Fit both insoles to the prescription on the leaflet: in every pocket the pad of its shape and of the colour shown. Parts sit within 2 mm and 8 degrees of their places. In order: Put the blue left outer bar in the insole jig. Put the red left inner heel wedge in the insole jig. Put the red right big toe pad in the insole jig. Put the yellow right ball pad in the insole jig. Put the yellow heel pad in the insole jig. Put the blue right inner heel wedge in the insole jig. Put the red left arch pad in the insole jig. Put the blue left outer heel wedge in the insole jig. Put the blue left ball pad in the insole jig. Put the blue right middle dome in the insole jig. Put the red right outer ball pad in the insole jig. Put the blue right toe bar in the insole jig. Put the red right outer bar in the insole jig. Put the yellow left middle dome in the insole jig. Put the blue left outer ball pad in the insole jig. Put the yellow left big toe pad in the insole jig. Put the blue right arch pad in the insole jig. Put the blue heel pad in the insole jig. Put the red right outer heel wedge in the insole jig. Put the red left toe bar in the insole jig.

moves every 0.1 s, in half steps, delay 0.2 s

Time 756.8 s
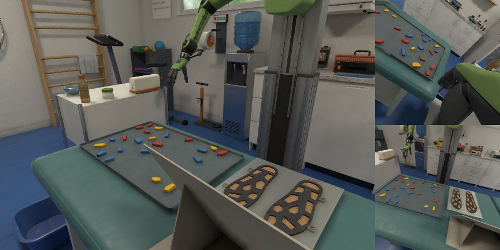C521 R488563587500600500429500430096t515488623i521606624m504606625r487607622e533458639

hold
Rm500498500
Ri498500500m500481499r500489501
Ri496500500m500456485r500458494
Ri495500500m502445462r502437467
Rm502459456r503449447
Ri498500500m502482469r502478457
Rr501496479
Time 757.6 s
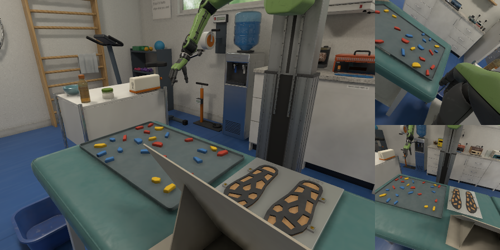C521 R488563587500600500429500430074t515488623i516605624m505548591r489543591e533458639

Rm500499494r500499493
Rm500500495r500500495
B501500504
B503500515
B507500529
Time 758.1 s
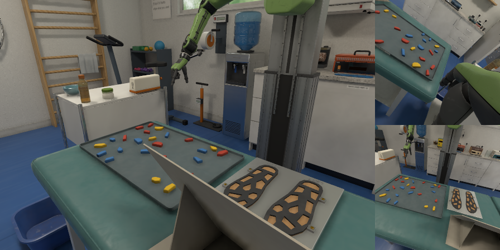C521 R487563587500600500429500430072t515488623i515605624m506543574r490540566e533458639

R498500496 B510500543
R497500495 B512501554
B514501564
R501498497 B516501569
B517501572
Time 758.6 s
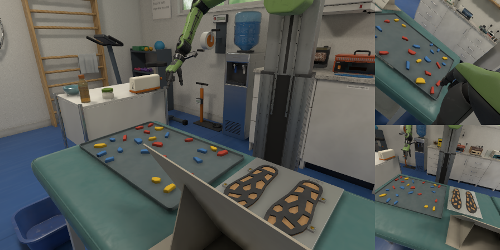C521 R480563559500600500442500419072t515488623i515605624m506543574r490540566e516458618

B516501571
B516501569
B515501562
B512501553
B509501541
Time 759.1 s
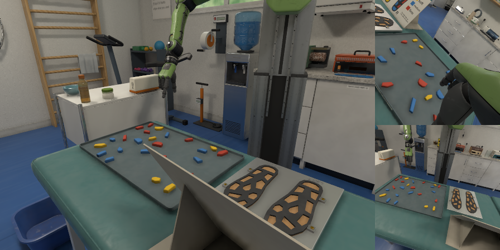C521 R478563514500600500466500406072t515488623i515605624m506543574r490540566e497458581

B507500529
B504500515
R499500503
hold
hold
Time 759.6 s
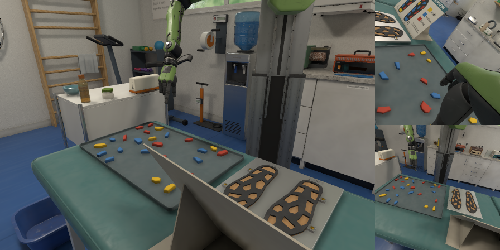C521 R480563498500600500475500403072t515488623i515605624m506543574r490540566e492458566

hold
hold
R500506500500524500500t500505501i500496501
R500510504501550502500t500512501i500489501
R499508507501558502500t500512501i500488501
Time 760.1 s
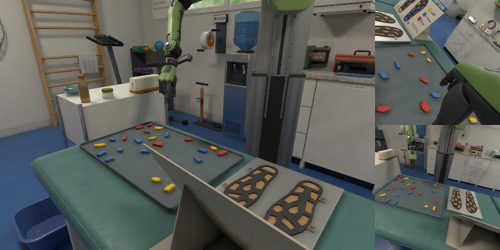C521 R480564498500600500468500405070t515489623i515604624m506543574r490540566e493459568

R500504509501558502500t500513500i500487500
R502502508499558503500t500512500i500487500
R503502510499558503500t500513500i500487500
R502500513499558503500t500513500i500487500
R502498513497558504500t500511500i500488500
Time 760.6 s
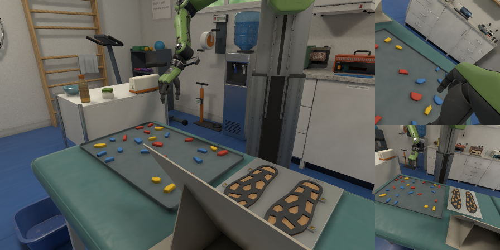C521 R480565501499600500422499437039t515509624i516583625m506543574r490540566e501470574

R503498514497558504500t500510500i500488500
R503496514497558504500t500508500i500496500
R503496514499556503500t500508500i500496500
R505496513500554504500t500503500i499497500
R505494513500546504500t500499500i499500500
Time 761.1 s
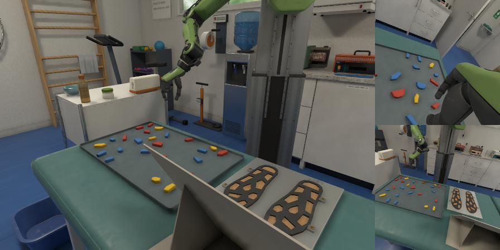C521 R481565505496600499401496488018t515524624i516570625m506543574r490540566e509483575

R503494510499536503500t500504499i500495499m500500499r500500499
R502498504501520502500t500502500i500498500m500500501r501500500
Rt500504499i500496499m500501500r500500499
R498500501500500500500t501507499i501493499m500500498r500501498
Rt500499500i500501500m500500501r500500501
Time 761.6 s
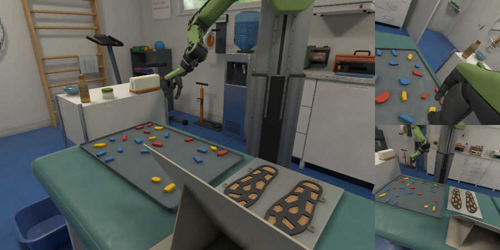C521 R481564507494600501401494515012t515528624i515566625m506543574r490540566e514490572

Rm500500501r500500501
Rt499496501i499504501
R500506500e500506500
R500520500e500520500
R502536499e500534500
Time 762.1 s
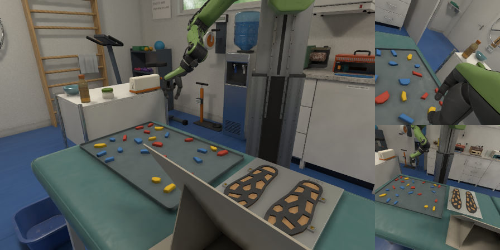C521 R481564507494600500401494515013t515527624i515567625m506544574r490540566e514490572

R502548499e503546501
R502554499e506550499
R502552499e504548500
R502546499e502544499
R502540499e498542501
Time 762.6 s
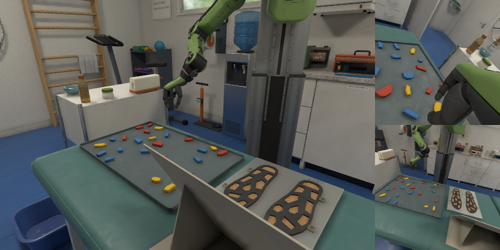C521 R481577507495600500401495515013t515527624i515567625m506544574r490540566e514502572

R502544499e500542500
R500546500e502544499
R500544500e500544500
R502540499e498540501
R502532499e495536503
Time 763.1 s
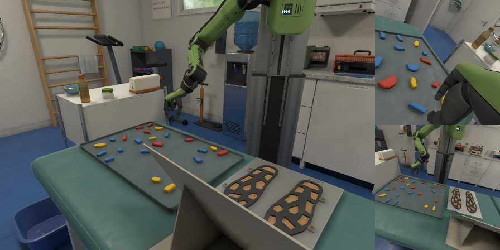C521 R481589507495600500401495515013t515527624i515567625m506544574r490540566e514515572

R500516500e495522503
hold
R500500500
hold
hold
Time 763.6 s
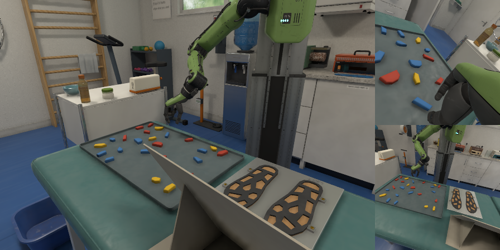C521 R481594507494600500401494515013t515527624i515567625m506544574r490540566e514519572

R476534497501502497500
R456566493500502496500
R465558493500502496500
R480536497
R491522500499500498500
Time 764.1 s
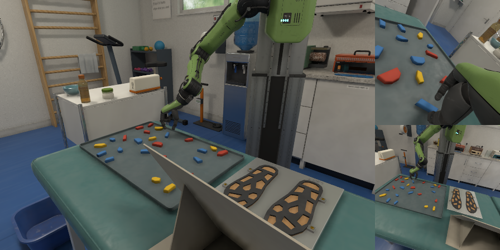C521 R475604506497600501401497517013t515527624i515567625m506544574r490540566e517526568

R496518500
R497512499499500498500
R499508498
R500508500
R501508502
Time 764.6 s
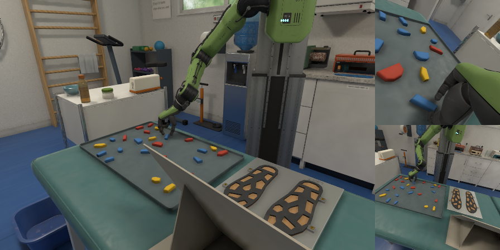C521 R474608505499600500401499517013t515527624i515567625m506544574r490540566e518528566

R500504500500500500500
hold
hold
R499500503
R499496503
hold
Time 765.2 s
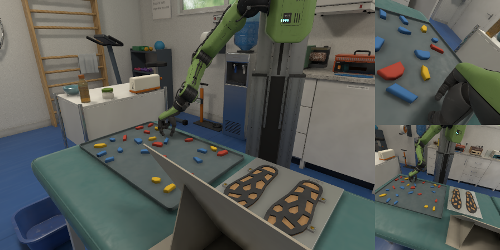C521 R474609505499600500401499517013t515528624i515567626m506544574r490540566e519528566

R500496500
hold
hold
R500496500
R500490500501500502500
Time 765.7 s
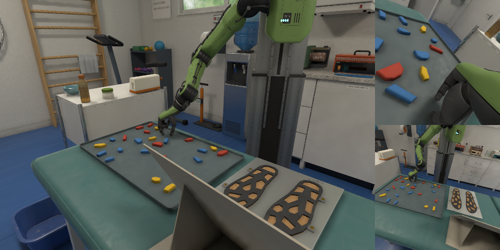C521 R474609506499600500401499517013t515527624i515567625m506544574r490540566e518528566

R502482499
R504474498500500504500
R512466489499502503500
R524464481501506502500
R524468481501508502500
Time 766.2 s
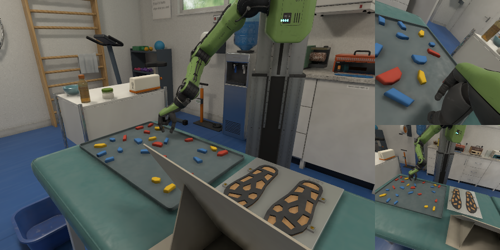C521 R475603505496600500402496517013t515527624i515567625m506544574r490540566e516526567

R520476485500506500500
hold
R504498498
hold
hold
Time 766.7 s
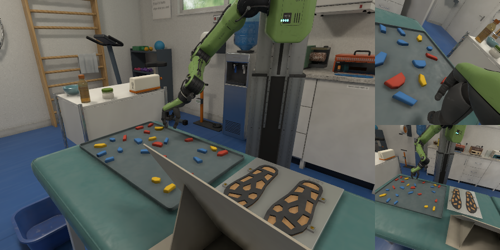C521 R479597502496600500402496521013t515527624i515567625m506544574r490540566e517527566

B500500504
B500500515
B500500525
R501500497 B500500524
B500500512
hold
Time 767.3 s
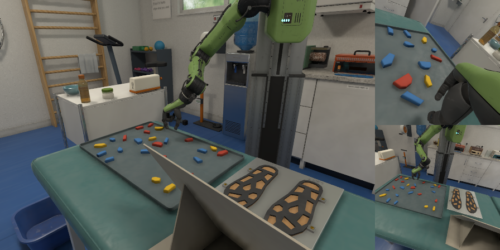C521 R481598495496600500401496516013t515527624i515567625m506544574r490540566e515527561

hold
R478520489 B500500500
R459538476501500497500
R464540478
R481530489499500498500
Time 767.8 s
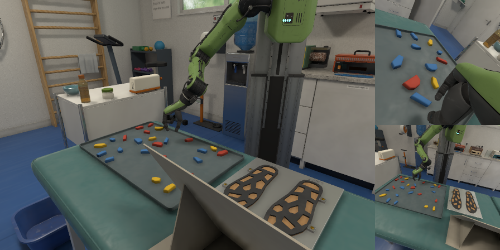C521 R478601492497600500401497515013t515527624i515567625m506544574r490540566e516529556

R490520498499500498500
R496516500499500498500
R499512498
R500508500
R500508500499500498500
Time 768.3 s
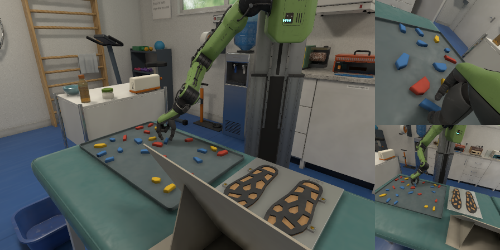C521 R474608489499600500401499515013t515527624i515567625m506544574r490540566e518532552

R500508500
hold
hold
R498500501
R500496500
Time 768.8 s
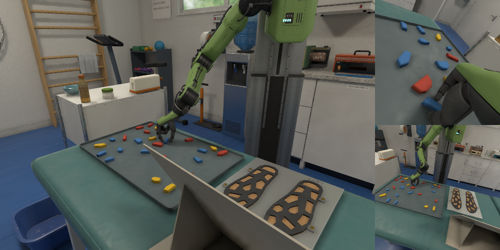C521 R474609489500600500401500515013t515527624i515567625m506544574r490540566e518533552

R500496500500500500500
hold
hold
Rt500505500i500496500
Rt500506500i500495500
Ri500495500
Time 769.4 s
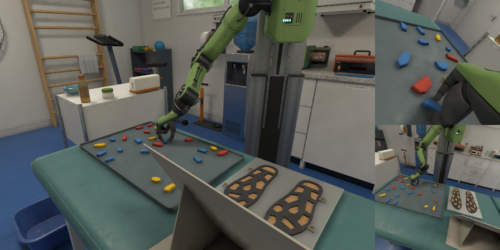C521 R474609489500600500401500515013t515527624i515566625m506544574r490540566e518532552

Rt500505500i501494500
Rt500504500i501494500
Rt500502500i500496500
Rt500504498i500495498
Rt501508497i501491496m500500497r500500498
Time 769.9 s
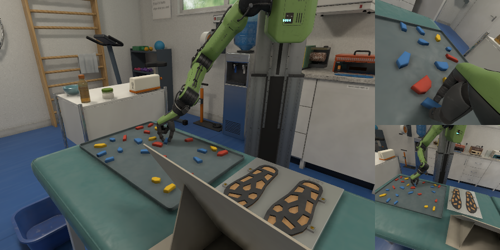C521 R474609489500600500401500515003t515534625i516560626m506544574r490540566e518532552

Rt501512496i502489496r500500497
R501496502m500500497
R501488502501500502500m500500497r500500497
R500480500m500500497r500500497
R498476501500496504500m500500497
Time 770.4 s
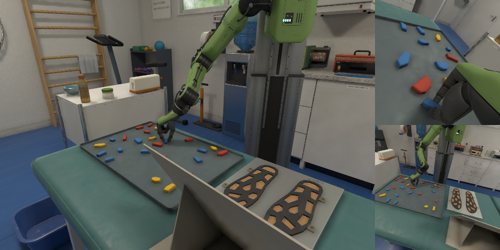C521 R474608489499600500401499515002t515534624i516559625m506544571r490540563e518532553

R485474510499476507500m500500497r500500497
R471474522497456511500
R470478524497448508500m500500497r500501497
R474484520497446504500
R478488518500448500500t502511496m500500497r500501498
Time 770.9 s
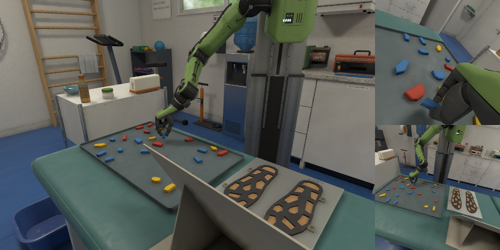C521 R470601492493600498401493493002t515534624i516559625m506544567r490540559e509519562

R481492519504452498500
R484498522504454495500
R486500525505454493500t501511497m500501499r500502499
R487500527504456491500
R488500529506458490500
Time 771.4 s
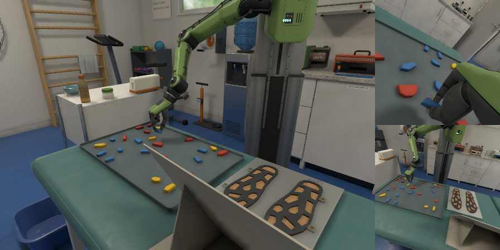C521 R464599498496600497415495447002t515535624i516559625m506544564r490542556e498500565

R490500532506460490500
R490500537506462490500
R491498543506462490500
R493498548503462489500
R499498555503464489500
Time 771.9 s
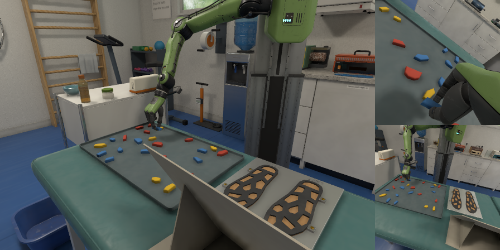C521 R461599507505600503442505419003t515535624i516559625m506545563r490543555e493490562

R504498561502464490500
R508498554498470492500
R511500544497478495500
R507500523
hold
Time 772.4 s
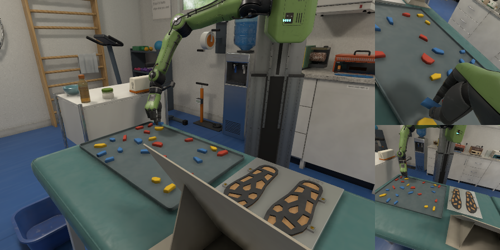C521 R462599522512599506471509405003t515535624i516559625m506545563r490543555e493489564

R500498500502500499500
hold
hold
hold
B500500504
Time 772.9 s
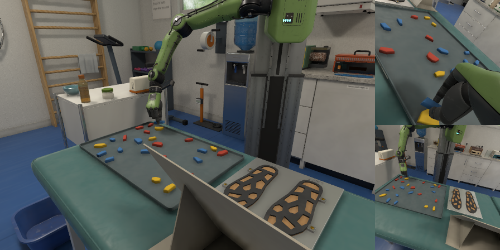C521 R462599524512599507474510404003t515535624i516559625m506545563r490543555e493488564

B501500512
R502500499 B502500521
B503500528
R501500497 B504500536
B504500543
B505500550
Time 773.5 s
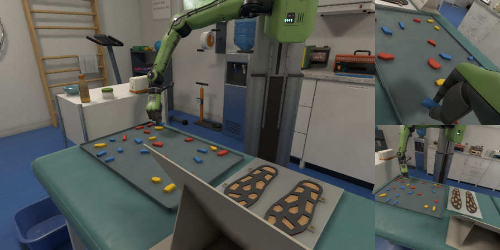C521 R464599513512599508481510402003t515535624i516559625m506545563r490543555e491488553

R501500497 B505500556
R501500497500498500500 B506500562
B507500568
B507500571
R502498499 B507501575
